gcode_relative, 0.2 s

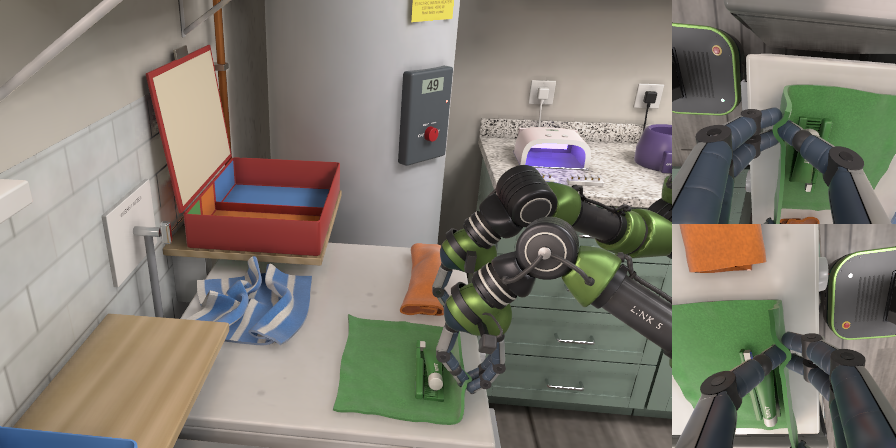R 462 -95 67, 5 0 -100, -100 2 -5, 0, tips 0 -6 145, 12 7 147, -12 7 147. L 463 78 66, 5 0 -100, 100 -2 5, 0, tips 0 2 144, 12 -11 147, -12 -10 146. Base. Camera 575 778 628, 10 -90 -42, -99 -12 1

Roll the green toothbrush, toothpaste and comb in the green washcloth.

T1 G91 G1 X8.1 Y-0.7 Z1.9 A-0.2 B4.8 C-0.1 S0.0
T2 G91 G1 X8.4 Y0.3 Z1.5 A0.1 B4.5 C0.0 S0.0
